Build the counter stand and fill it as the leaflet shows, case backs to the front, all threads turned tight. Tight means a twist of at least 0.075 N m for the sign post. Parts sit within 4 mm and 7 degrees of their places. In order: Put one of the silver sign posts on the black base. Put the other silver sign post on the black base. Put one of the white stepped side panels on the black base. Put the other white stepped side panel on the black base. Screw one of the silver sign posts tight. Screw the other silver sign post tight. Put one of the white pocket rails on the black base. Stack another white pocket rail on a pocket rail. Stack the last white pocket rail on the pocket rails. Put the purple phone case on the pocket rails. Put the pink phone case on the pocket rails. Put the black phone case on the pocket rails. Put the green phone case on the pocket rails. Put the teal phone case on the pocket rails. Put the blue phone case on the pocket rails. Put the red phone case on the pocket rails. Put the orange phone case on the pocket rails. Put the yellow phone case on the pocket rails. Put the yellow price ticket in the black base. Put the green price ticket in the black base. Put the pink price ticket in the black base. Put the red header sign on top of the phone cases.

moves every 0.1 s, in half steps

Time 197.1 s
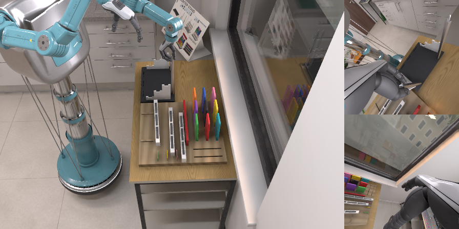C549 R452678508500600500589500454096t515488623i521606624m504606625e384681496 L494790612539591488588459475007t515466624i521440625m504448624e440722648

L496498509502550499500
hold
hold
hold
L496498505502498499500t501493498i500505499
L496498505502494499500t500499500i500500501
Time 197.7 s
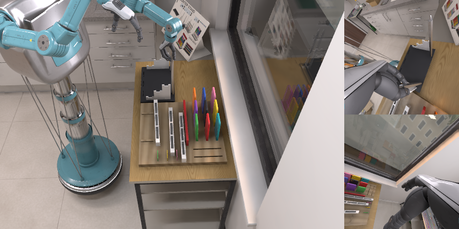C549 R452678508500600500589500454096t515488623i521606624m504606625e384681496 L493790612537591484584459464007t516466625i521440625m504448624e440722648

L496498505502488499500t500501500i500499500m500499500
L497498504502476499500t500501500i500498500m500498500
L498500501502444499500t500501499i500497499m500497500
L498500497501410497500t501501499i500496500m500496500
L499500494502392499500t501503499i500496500m500490501
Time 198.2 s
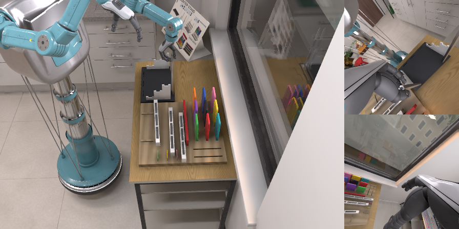C549 R451678508500600500589500454096t515488623i521606624m504606625e384681496 L493790612541591503591459507015t515471624i521437625m504444624e440723647

L501500493500388500500i500498500
L503500494500390500500m500493501
L506500494500390500500t500499500
L506500494499390498500e497504515
L507500496499390498500
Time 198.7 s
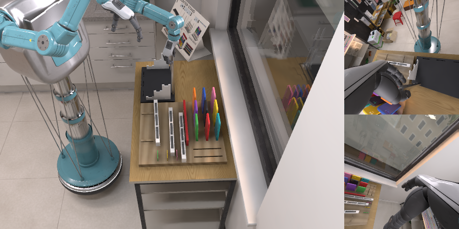C549 R451678508500600500589500454096t515488623i521606624m504606625e384681496 L493790611520591536544459580021t516472624i521435625m504436625e439725647

L508500498500390500500
L508500498498390501500
L509498500499390498500
L508500502500390500500
L509500504500388500500
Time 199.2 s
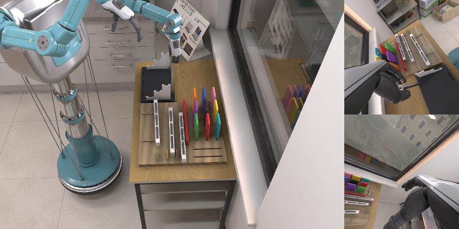C549 R451678508500600500589500454096t515488623i521606624m504606625e384681496 L494790612481591536457459580021t516471624i521435625m504436625e436728653

L507500505500388500500
L506500506499390498500
L504500507499390498500
L502502508500390500500
L502500508500396500500
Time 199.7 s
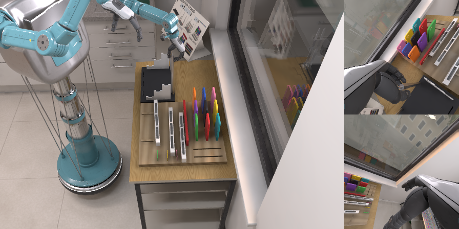C549 R451678508500600500589500454096t515488623i521606624m504606625e384681496 L494790612459591504409459508021t516471624i521435625m504436625e433731656

L500500504499434498500
L499500503499474498500
L500500500
hold
hold
Lt500496500i500504500m500505500
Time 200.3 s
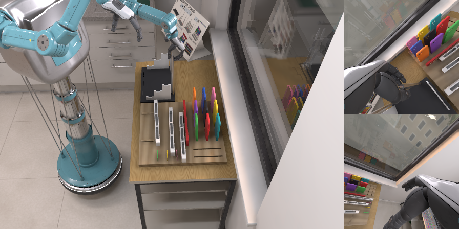C549 R451678508500600500589500454096t515488623i521606624m504606625e384681496 L495790612460592496409460490021t516471624i521435625m504436625e432733656

hold
Lt500496500i500504500m500505500
Lt499496500i500504500m500505500
Lt499501500i500499500m500505500
Lm500506500
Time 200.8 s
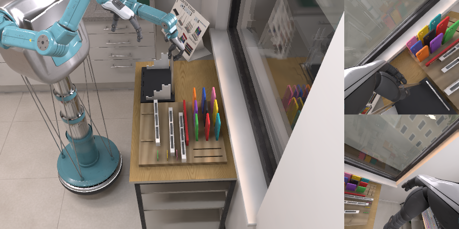C549 R451678508500600500589500454096t515488623i521606624m504606625e384681496 L495790612460592496409460490012t515468625i521439626m504443626e432733656

Lm500506500
Lt500497499i500502499m500500499
Lt501492498i499506498m500500498
Lt501490497i499507498m500500498
Lt501491498
L500500500500502500500i500506499
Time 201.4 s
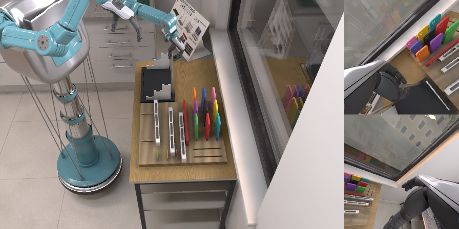C549 R451678508500600500589500454096t515488623i521606624m504606625e384681496 L494790612460592496409460490008t515466624i521439625m504447624e432733656

L500500500500506500500
L500500500501510502500
L502500499501518502500
L501502497500530500500
L500500496500554500500
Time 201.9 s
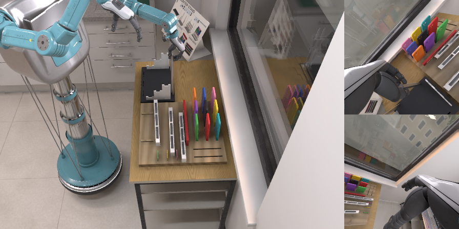C549 R451678508500600500589500454096t515488623i521606624m504606625e384681496 L494790612460592503409460507008t515466624i521440625m504447624e433732656

L499500494501586502500t501491498i499506498m501501500
L498502492501610502500t501491497i499507498
L495500491500620500500t500490497m500502500
L492500493500620500500i500508498
L490500494501620502500t500491498i500507498
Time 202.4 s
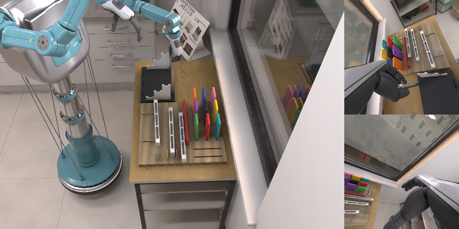C549 R451678508500600500589500454096t515488623i521606624m504606625e384681496 L494790612481591536455460580007t515466624i521440625m504447624e435729654

L491500496501620502500t501492498i500506498
L489502497501622502500
L488500500500622500500t501491497i499506498
L488500502500620500500t502489497i499507498
L489500504503620501500t502488496m501502499
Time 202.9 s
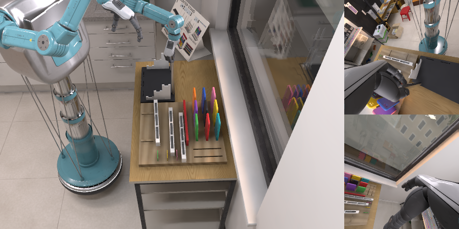C549 R452678508500600500589500454096t515488623i521606624m504606625e384681496 L494790612523591534549459577007t514466624i521441625m504448624e438726649

L490500506503620501500e509484488
L490500508503620501500
L492500511503620501500
L492500511502622499500
L495500512502622499500
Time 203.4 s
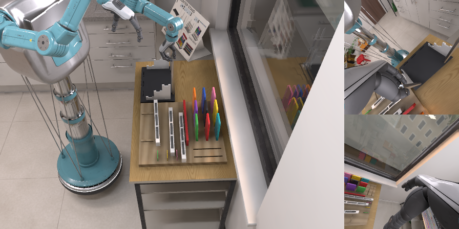C549 R452678508500600500589500454096t515488623i521606624m504606625e384681496 L493790612541591496591459492007t515467624i521441625m504448624e440723647

L497500511502594499500
L497500506503548501500
hold
L496500505502502499500
hold
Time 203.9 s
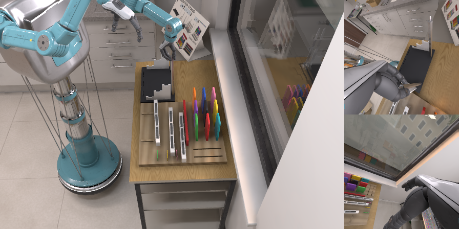C549 R452678508500600500589500454096t515488623i521606624m504606625e384681496 L493790612537591484584459463007t516467624i521441625m505449624e440722648

hold
L497500504500496500500t500490497i500504498
L497500504500494500500t500497499i500501499m500501500
L497500502501490497500t500501500i500499500m500499500
L497500502501476497500t500501500i500499500m500498500
